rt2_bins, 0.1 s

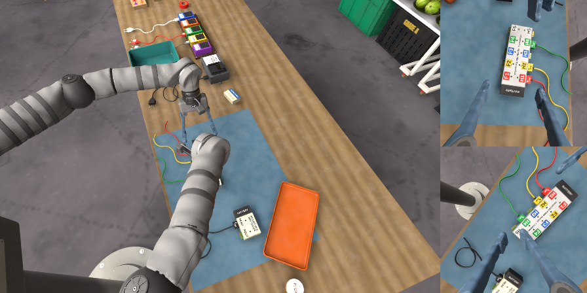R 597 85 91, -11 16 -98, 77 64 2, 29. L 671 273 71, -8 -37 -93, -98 22 0, 104. Camera 515 -240 871, 22 46 -86, 89 -46 -2

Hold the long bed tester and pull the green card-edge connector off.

0 126 136 123 125 125 155 195 128 128 128 128 128 128 41
